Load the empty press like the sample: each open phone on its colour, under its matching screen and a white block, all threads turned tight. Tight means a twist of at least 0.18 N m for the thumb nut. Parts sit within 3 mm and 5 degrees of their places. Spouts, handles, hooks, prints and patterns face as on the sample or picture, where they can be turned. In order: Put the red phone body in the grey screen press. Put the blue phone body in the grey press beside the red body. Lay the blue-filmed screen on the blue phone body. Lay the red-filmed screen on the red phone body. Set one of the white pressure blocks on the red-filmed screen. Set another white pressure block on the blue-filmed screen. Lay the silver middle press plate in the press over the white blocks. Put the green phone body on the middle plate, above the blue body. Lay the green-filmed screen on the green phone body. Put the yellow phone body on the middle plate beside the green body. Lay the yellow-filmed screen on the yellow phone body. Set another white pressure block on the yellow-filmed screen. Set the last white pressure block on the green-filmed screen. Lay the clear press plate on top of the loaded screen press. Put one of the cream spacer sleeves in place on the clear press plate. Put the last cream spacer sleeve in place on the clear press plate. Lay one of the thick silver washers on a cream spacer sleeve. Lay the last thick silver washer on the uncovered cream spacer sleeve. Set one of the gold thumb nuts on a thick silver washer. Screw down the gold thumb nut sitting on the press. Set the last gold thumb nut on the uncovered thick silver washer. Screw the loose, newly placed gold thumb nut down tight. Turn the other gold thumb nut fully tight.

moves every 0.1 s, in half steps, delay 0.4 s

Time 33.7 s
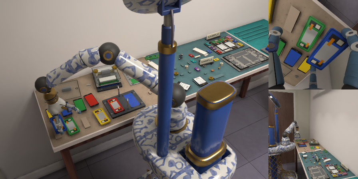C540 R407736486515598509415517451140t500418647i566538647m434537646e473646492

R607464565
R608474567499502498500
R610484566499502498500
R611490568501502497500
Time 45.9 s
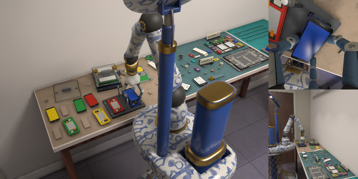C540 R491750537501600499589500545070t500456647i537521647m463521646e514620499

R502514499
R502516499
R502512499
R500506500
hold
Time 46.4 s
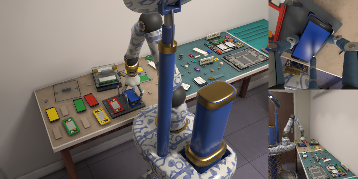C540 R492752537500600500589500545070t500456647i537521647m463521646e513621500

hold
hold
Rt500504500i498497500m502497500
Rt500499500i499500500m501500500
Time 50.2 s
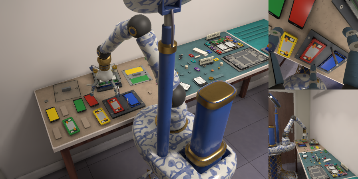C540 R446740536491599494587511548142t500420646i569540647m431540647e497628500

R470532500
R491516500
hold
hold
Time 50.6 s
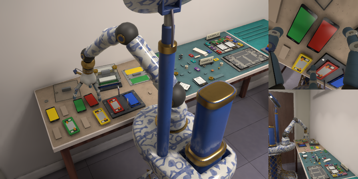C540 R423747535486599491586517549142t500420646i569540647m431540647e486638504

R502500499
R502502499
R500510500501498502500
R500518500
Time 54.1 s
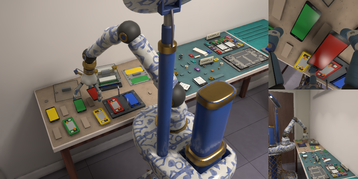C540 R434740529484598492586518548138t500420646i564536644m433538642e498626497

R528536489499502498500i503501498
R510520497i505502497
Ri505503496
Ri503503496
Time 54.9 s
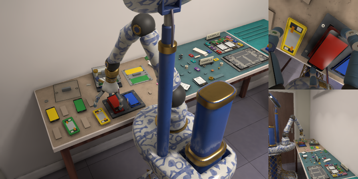C540 R458748520484598492588518545139t500420646i566538645m434538641e506622496

R504512503493502522500i492496506m502500499
R503514501492502520500i490496505
R500514500495502512500i491496503
R500512500i493498500
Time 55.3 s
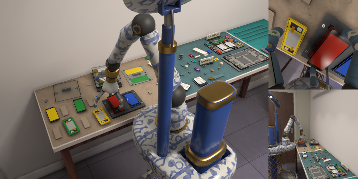C540 R457750520479597490587523544138t500420646i565537646m434537640e508622500

R501510497i500504497m503499500
R501506497498500501500i504509494
Ri504511493
Ri501510494
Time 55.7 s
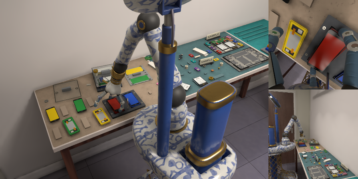C540 R457752521468594487584534542136t500420646i563534649m434538639e512624506

Ri497504498
Ri493496503
Ri493490506
Ri497487506
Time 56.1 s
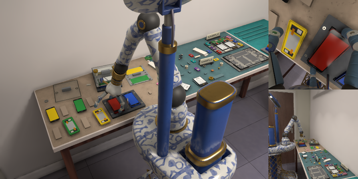C540 R457753520468594487584535542140t500420646i567542643m435537638e512624507

Ri498486505
Ri497486505
R499500498i493490505
hold
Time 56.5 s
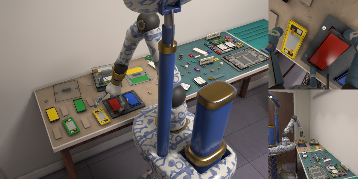C540 R457753520468594486584535542138t500420646i566540644m435536638e512624507

R499492498
R499484498i499512496
R499478498i499519494
R502478499i499519494
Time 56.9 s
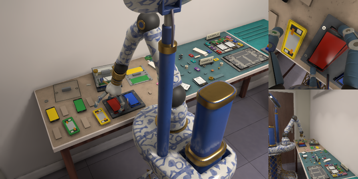C540 R458753520468594487584535541135t500420646i566528649m435537638e512624507

R502486499i500517492
Ri498507496
R500500500i496495500
Ri494484505
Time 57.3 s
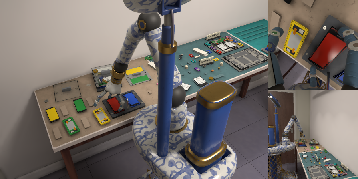C540 R457749520468594487584535542137t500420646i564541646m436537639e514622503

Ri495486504
Ri495491503
Ri496494501
Ri496494501
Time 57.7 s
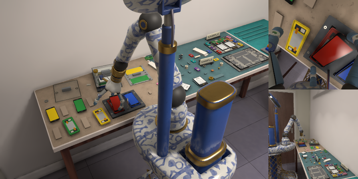C540 R457748520468594486584535542140t500420646i565547641m436537639e514622503

Ri496494501
R500500500
R498502501496502497500
R499504503494502497500
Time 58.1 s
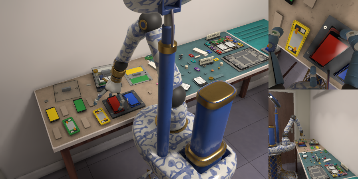C540 R457748520468594486584535542134t500420646i562535644m436537639e514622503

R499504503492500498500
R499504503492500498500
R499504503494500497500
R497504504495500496500e498508513
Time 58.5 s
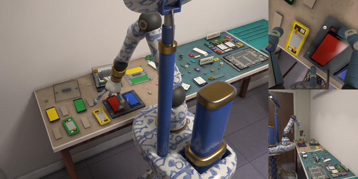C540 R457749520469594485585535540133t500420646i562531645m436537639e513622504

R497502504496500497500e499506512
R498502505496500500500
R497502504497500499500i498499500
R498502505497500499500
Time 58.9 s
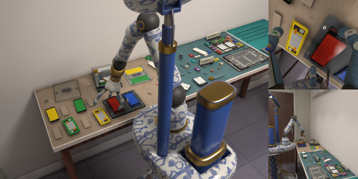C540 R457750521471594480585535539133t500420646i562531645m436537639e511624506

R497500506497500499500
R498500505
hold
R500500500
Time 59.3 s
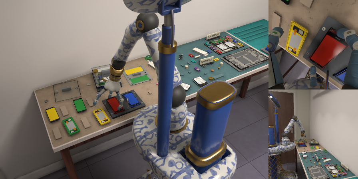C540 R457750522472593478586535538131t500420646i560530645m436537639e511625508

hold
hold
R499496503t500506501i505507502m500500508
R496494502t500504501i507508502m498501508
R491492496t500503500
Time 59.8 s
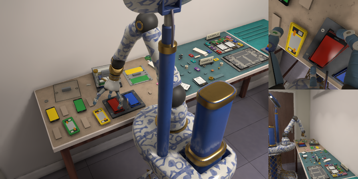C540 R456751523472593477586535538131t500420646i559530645m436537639e510625509

R483488489i502503500
R476488476
R473492467
R479498461
R491502462
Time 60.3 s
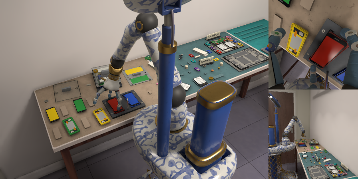C540 R455749522472593477586535538137t500424647i566537647m434538646e510625507

R501506468
R507506478
R509504491
R512502501
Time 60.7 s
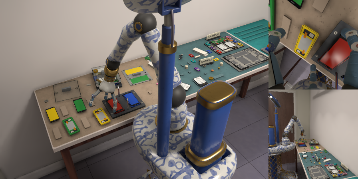C540 R450748515472593477586535538136t500424646i566538647m434538647e508624504

R513500502
R511500503
R506500503
hold
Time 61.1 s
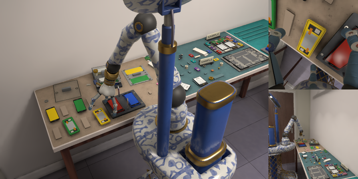C540 R451749511472593477586535538136t500424646i566538647m434538647e509623503

R497498499
R494498497
R494498497
hold
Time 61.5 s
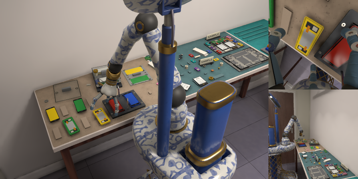C540 R453749512472593477586535538136t500424646i565537647m434538647e510623503

hold
hold
R500490500t500506500i495497500m505497500
R502478504t500512500i490494500m510494500
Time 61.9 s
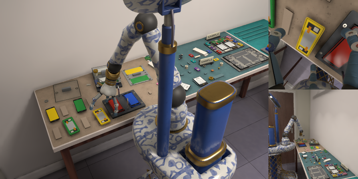C540 R452749511472593477586535538136t500424646i565538647m434538647e509623503

R509454513502500499500t500512500i490494500m510494500
R520434528501498497500t500508500i490494500m510494500
R538430554502496495500t500505500i490494500m510494500
R556438579505496493500t500504500i490494500m511494500
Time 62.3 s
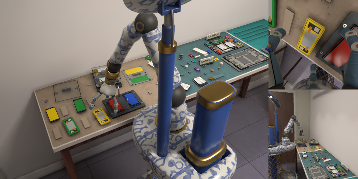C540 R452747511472593477586535538125t500430647i561535647m439535647e510622502

R565452592505496493500t500505500i490494500m510494500
R568464598505494493500t500507500i490494500m510494500
R570474601507494492500t500508500i490494500m510494500
R572480605509494491500t500509500i495497500m505497500
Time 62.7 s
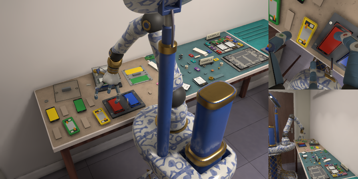C540 R460732523476595479586531540100t500439647i549528647m451528647e519618495

R571488603507494492500t500509500i496498500m504498500
R573492604507494492500t500509500i497498500m503498500
R572496602509494491500t500501500i498499500m502499500
R572500600509494491500t500508499i487493497m513493497
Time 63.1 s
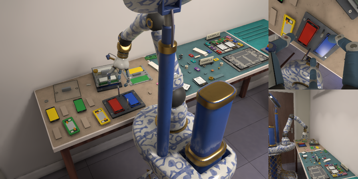C540 R476726545481597482586525545078t500448647i538522647m462522647e522618499

R571506603507496492500t500502500i499499500m502499500
R571510603507496492500t500505500
R571514603510494493500m495503501
R572518602510494493500t500502500
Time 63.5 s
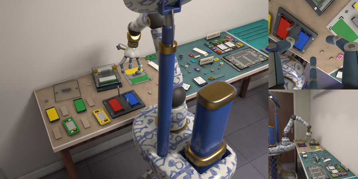C540 R492725567488598487585518550068t500454647i534520646m465520646e522622510

R569524599510494493500
R568530598508494494500
R567540596508494494500
R565550592511496494500
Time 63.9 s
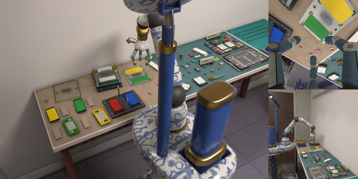C540 R508727590493599491583510554064t500459646i535520647m466520646e523631523

R554562580509496495500
R541568560507496496500
R523560535
R508544516
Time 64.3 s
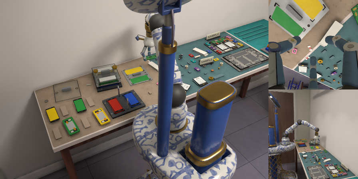C540 R523736612498600496581504558065t500459646i535520647m465520646e526644538

R500522504
R498506501
hold
R500500500
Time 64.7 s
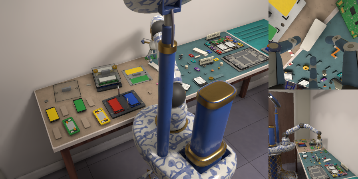C540 R529748621500600498580501559065t500459646i535520647m465520646e529655546

R500500500
R500508500
R498518501502500499500
R498530501
R500536500
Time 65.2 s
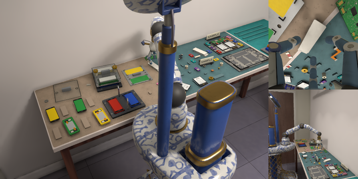C540 R529749621500600499580501559065t500459646i535520647m465520646e529655546

R500528500
R500516500
R500508500
R500502500
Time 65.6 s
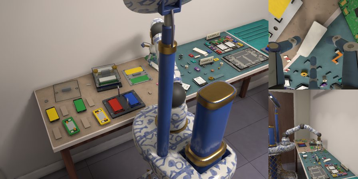C540 R529755621501600500580500559065t500459646i535520647m465520646e528658548

hold
hold
hold
Rt500502500i497499500m502499500
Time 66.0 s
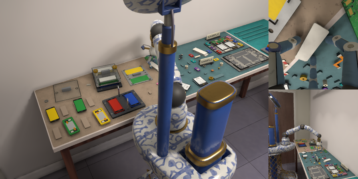C540 R529757621501600500580500559065t500459646i535520647m465520646e528659548

Rt500508500i492496500m507496500
Rt500512500i489494500m510494500
Rt500512500i490495500m510494500
Rt500502499i496498499m504498499
Rt500503498i495496497m504497498
hold
R500492500t500507499i494495498m506496499
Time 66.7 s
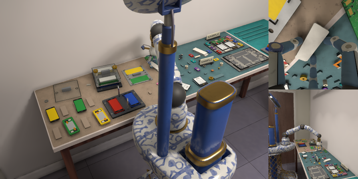C540 R529757621501600500580500559050t500467647i528516647m471517647e528659548

R499480498500498500500
R497458495500496500500
R492438489500490500500
R475422466500470500500
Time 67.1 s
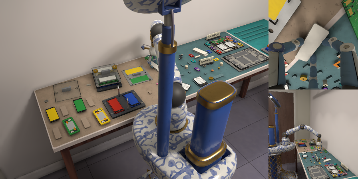C540 R529757621501600500580500559047t500467646i526516646m473516646e528659548

R460416442500448500500
R448424424500434500500i495495498m504495498e503418433
R442442413497424499500
R440458409497420499500
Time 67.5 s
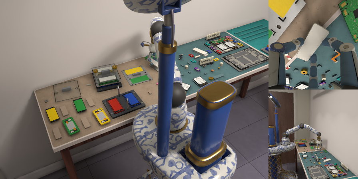C540 R528747619500600500576500565046t500468647i526516646m474516647e528650543

R438468409497420499500
R437476407497420499500
R437482407497420499500i496494499
R437486407497418499500
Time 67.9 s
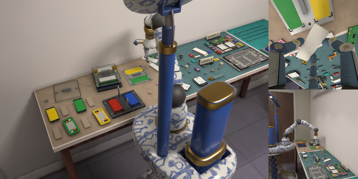C540 R516732602500600501534499594046t500468647i526515646m474515647e528633527

R437490407497420499500
R438494409497420499500
R438498409498420501500
R437502407498420501500
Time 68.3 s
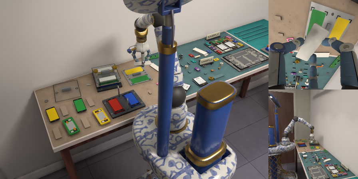C540 R502727581501600501473499596046t500468647i526515646m474515646e527624513

R439504410497420499500t500507498m503496499
R439508410497420499500
R438512409498420501500
R439518408498422501500
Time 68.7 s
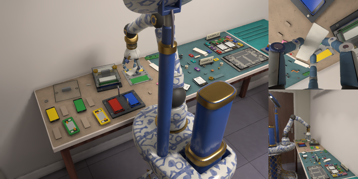C540 R489726561501600501422500563046t500467647i527515647m474515646e527619503

R440524409497422499500
R445534418497430499500
R454542431498442501500
R473556458498466501500
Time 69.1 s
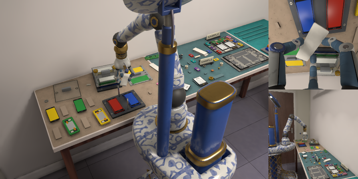C540 R475728541501600501400501506046t500468647i526515647m474515647e524617498

R489566483498486501500
R498560496
R500542500m502495499
R502520499
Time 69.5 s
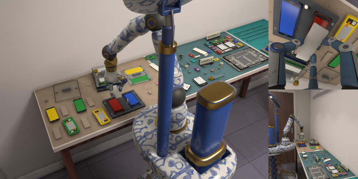C540 R464737524501600500409501458046t500468647i526515647m474515647e518620501

hold
hold
hold
hold
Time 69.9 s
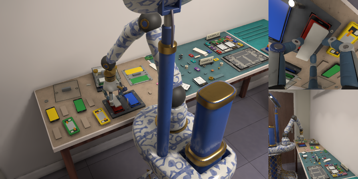C540 R464748523501600500411501455046t500467647i526515647m473515647e513624507

R498510501502500499500
R498520501
R498522501
R500516500502500499500
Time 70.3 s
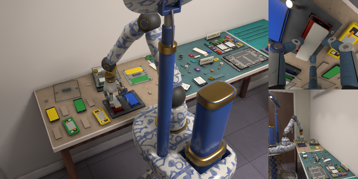C540 R464749523501600500410501455046t500467647i526515647m473515647e513624507

R500508500
hold
hold
Rt500506498i497497499m502497499
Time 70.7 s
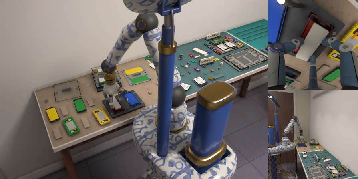C540 R463753523502600501411502455046t500467647i526515647m473515647e510626508

Rt500502500i499499500m501499500
Rt500499500i501500500m499500500
Ri501500500m499501500
Rt500498500i502501500m498501500
Rt500498500i503501500m497501500
Rt500495500i507503500m495503500
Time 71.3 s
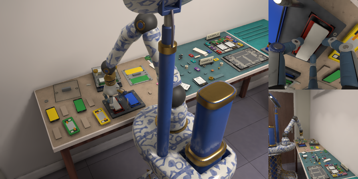C540 R463753523502600501411502455048t500466647i526515647m473515647e509626508

Rt500494500i507504500m494504500
Rt500496500
Rt500499499
Rt500500499
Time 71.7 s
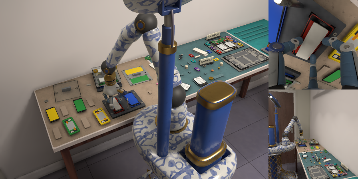C540 R463753523502600501411502455054t500463647i530517647m470517647e510626508

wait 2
R500492500
R503478501
R507454505500504500500
R514432518500512500500
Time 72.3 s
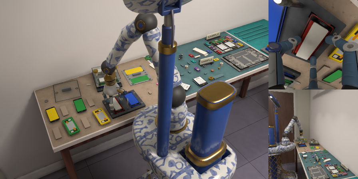C540 R463753523502600501411502455064t500460647i535520647m465520647e510626508

R530420539500528500500
R548420560498544501500
R560432574498556501500
R568444586500564500500
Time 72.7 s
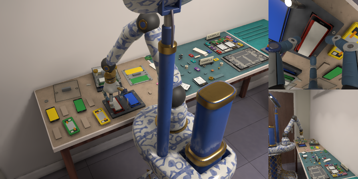C540 R464746524502600501409502458065t500460647i535520647m465520647e516622504

R573458590500566500500
R574468592500568500500
R577474593501570497500
R578480595501572497500
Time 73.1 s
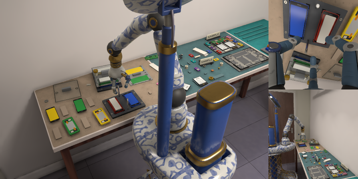C540 R475729538501600500400501492065t500460647i535520647m465520647e526617497

R578486595500572500500
R578490595500572500500
R578494595502570499500
R579498596502572499500e516524555
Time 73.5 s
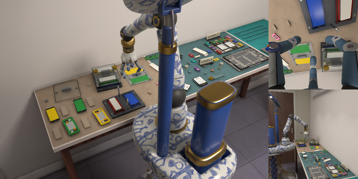C540 R492722558501600499410501544065t500460647i535520647m465520647e529618501

R578502595502572499500
R580506595502572499500
R578510595502570499500
R578516595502570499500
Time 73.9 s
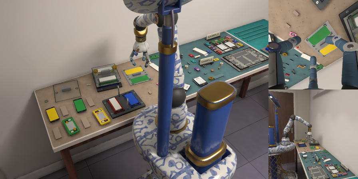C540 R509720579500600498447501585065t500460647i535520647m465520647e532623513

R574522592504570498500
R574526592504570498500
R574534592503568501500
R569544588503564501500
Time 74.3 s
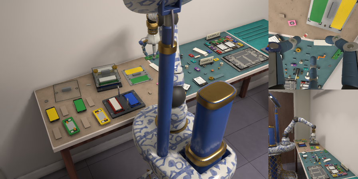C540 R527722601500600498500502600065t500460647i535520647m465520647e534633528

R559556573502554499500
R544560558504542498500
R526552536504526498500
R508538516503512501500
